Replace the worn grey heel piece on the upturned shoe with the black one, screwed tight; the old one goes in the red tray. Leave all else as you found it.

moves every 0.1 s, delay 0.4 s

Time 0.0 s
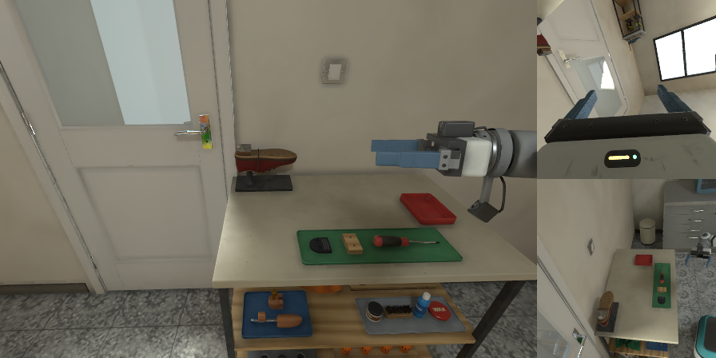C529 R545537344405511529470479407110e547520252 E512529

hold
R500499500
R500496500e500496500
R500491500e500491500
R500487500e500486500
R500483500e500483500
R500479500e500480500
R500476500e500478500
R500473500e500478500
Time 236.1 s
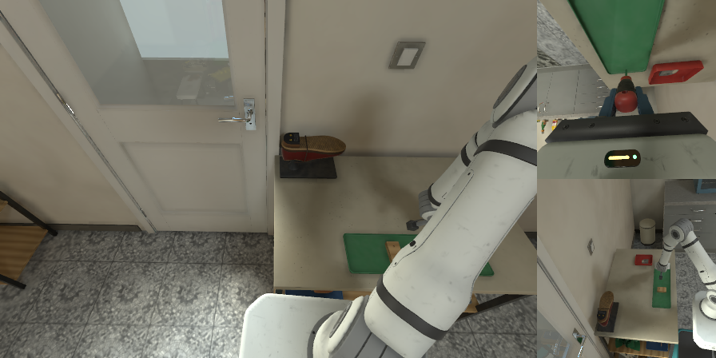C551 R650672338571570499502500600031e590542317 E505550

R486518499
R482526499
R480532500499500501507
R482535500
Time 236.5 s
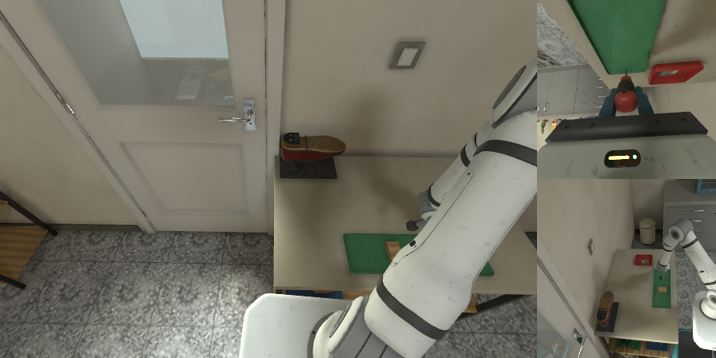C551 R649673338571571499502500600031e590543318 E505550

R484535500
R489531500
R493525500
R495520500
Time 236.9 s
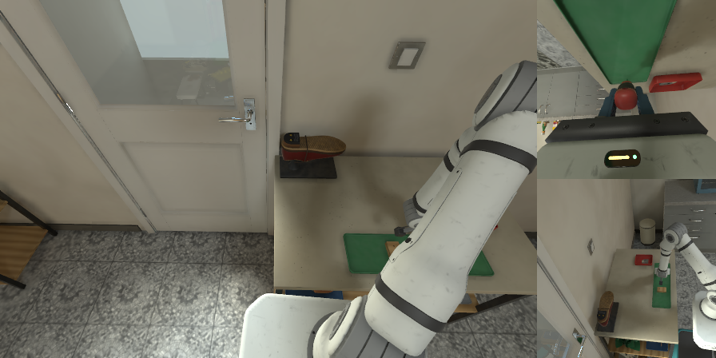C551 R642683338571570498502501600031e591552328 E505550

R496517500501499501500
R498510500
hold
R500500500
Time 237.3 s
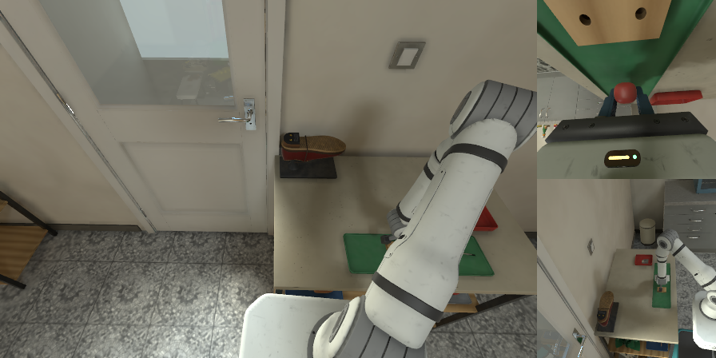C551 R638696338571570498502501600032e593563334 E505550

hold
R500500500500500500514
hold
hold
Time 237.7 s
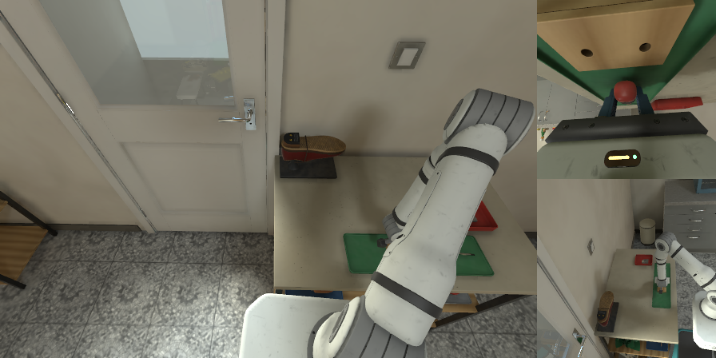C551 R637699338571571499501500600032e594565335 E505550

hold
hold
hold
hold
hold
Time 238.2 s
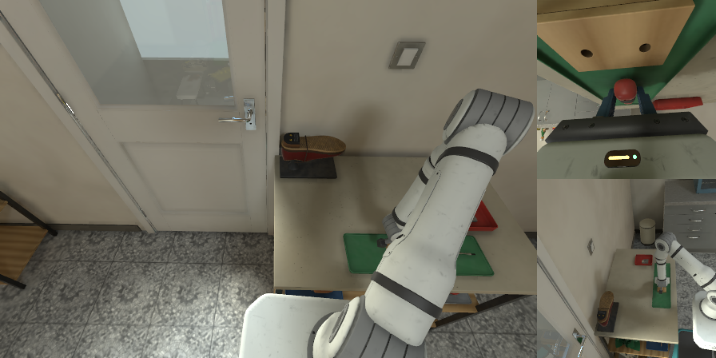C551 R637699338571571499501500600045e594565335 E505550

R496487500
R493472501499499501509
R489458506499495506500
R486451511499490511520
R485450515498486514500
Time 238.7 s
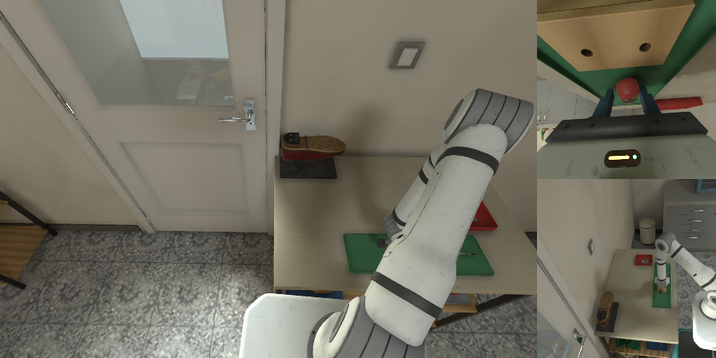C551 R637699338571571499501500600046e593563335 E505550

R486453515498485515511
R489464514499487513500
R493475510500490509500
R496488506
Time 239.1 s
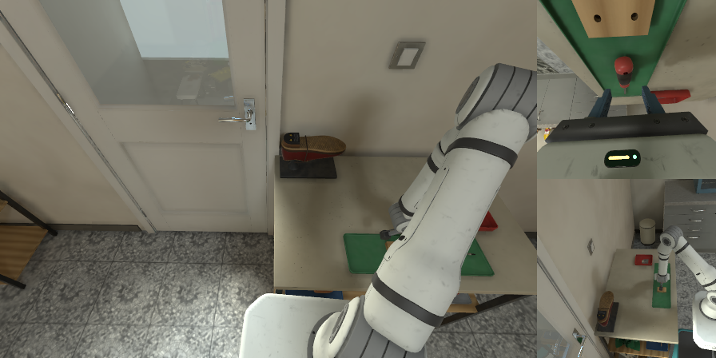C551 R632682341563577505491501600063e584542322 E505550

hold
R500500500500500501500
hold
hold
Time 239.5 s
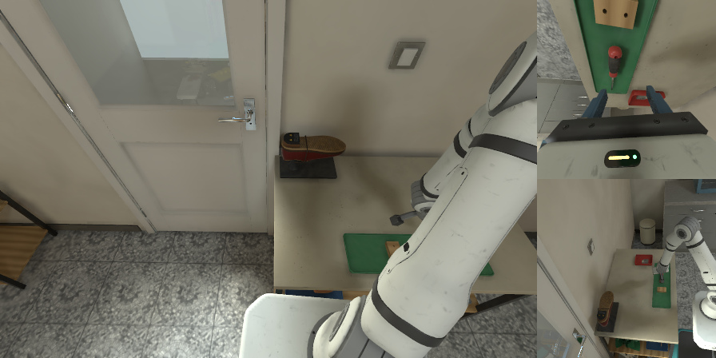C551 R628668346549586513475500597070e579531310 E505550

hold
hold
hold
hold
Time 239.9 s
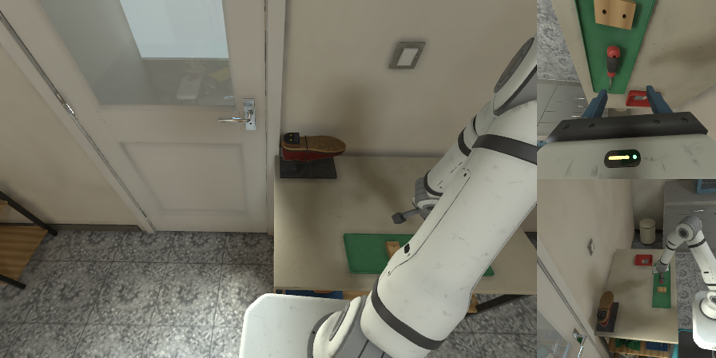C551 R628668346548587513474500597070e579531310 E505550

hold
hold
hold
hold
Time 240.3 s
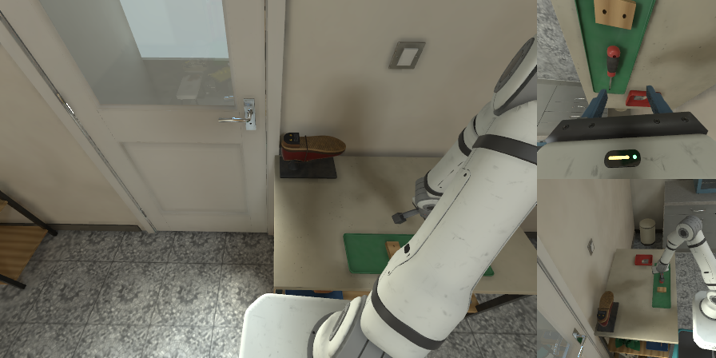C551 R628668346548587513474500597070e579531310 E505550

hold
hold
hold
hold
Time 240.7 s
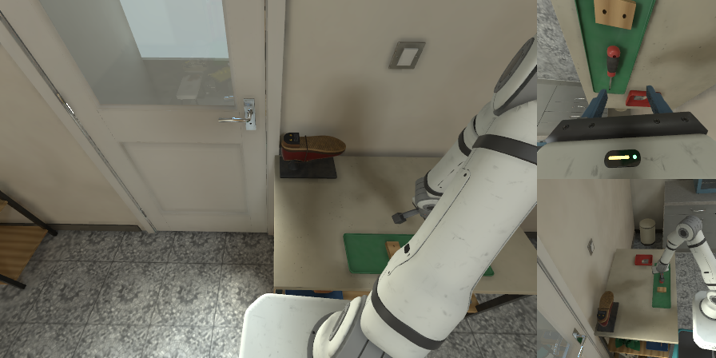C551 R628668346548587513474500597070e579531310 E505550

done
